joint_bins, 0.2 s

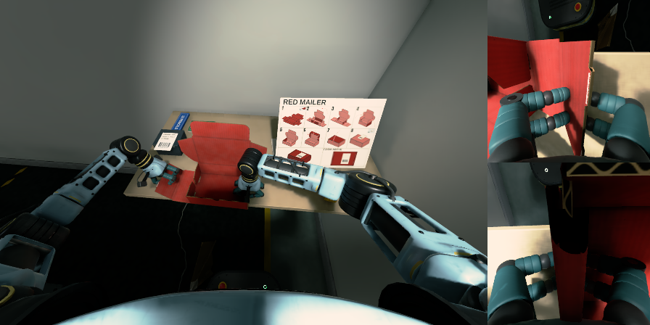R joints 57 16 -84 82 59 -82 -17, 445 -21 -7, 1 0 -100, 12 99 0, 3, tips 19 -9 108, 19 10 106, -19 11 107, -19 -8 108. L joints 34 49 -39 76 83 -83 -88, 485 296 24, -5 -44 -90, 11 89 -44, 0, tips 19 10 107, 19 -5 108, -19 -5 107, -19 10 108. Torso joints 723. Base. Head 0 52. Camera 125 0 617, 62 0 -79, 0 -100 0

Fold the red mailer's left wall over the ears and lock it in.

128 128 128 128 128 128 128 0 128 128 128 128 128 128 128 128 128 128 128 128 128 128 128 128 128 128 128 0 128 129 129 128 128 128 128 128 129 128 129 130 128 128 128 128 128 128
